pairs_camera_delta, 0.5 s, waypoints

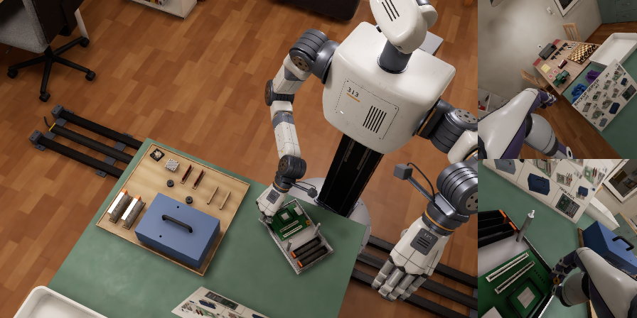R 111 202 1574, -2 51 86, -65 64 -40, 4, tips 12 38 123, 25 55 125, 5 58 125, -10 43 56, -22 42 51. L 313 213 912, -2 51 86, 62 -67 42, 96, tips 15 12 123, 21 -106 124, 4 -106 125, -13 -107 122, -28 -104 102. Base. Camera 1487, 3 -51 -86

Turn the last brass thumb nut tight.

R: position x=-1 y=+0 z=-3 rotation rx=+0.0 ry=+0.0 rz=+0.1 grip=+11 thumb thumb_x=+0 thumb_y=-7 thumb_z=+0 index index_x=+0 index_y=+7 index_z=+0 middle middle_x=+0 middle_y=+6 middle_z=+0 ring ring_x=+0 ring_y=+0 ring_z=+0 little little_x=+0 little_y=+0 little_z=+0 | L: position x=+1 y=+1 z=+0 | base forward=+0 left=+0 turn_left=+0.0
